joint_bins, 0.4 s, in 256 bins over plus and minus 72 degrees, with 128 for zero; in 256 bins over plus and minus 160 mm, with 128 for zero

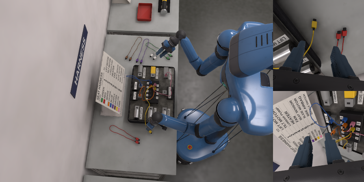R joints 37 7 129 45 -107 -106, 480 -330 352, 63 37 -68, -76 8 -65, 28. L joints -5 4 110 -2 -104 -31, 485 190 177, 17 2 -98, 57 81 12, 54. Torso joints 845. Base. Camera 442 693 1986, 10 -39 -91, -99 -14 -4

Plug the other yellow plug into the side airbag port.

128 127 129 128 128 128 77 129 135 98 129 133 127 99 128 128 128 128
